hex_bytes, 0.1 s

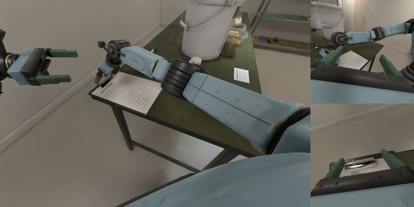R -263 387 539, -59 77 24, 40 2 92, 110. L -263 207 340, 97 10 20, 19 10 -98, 110. Camera 419, 0 75 66, 100 0 0

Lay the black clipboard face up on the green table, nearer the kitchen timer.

7EF7D37B6800800800000800800800800800800000
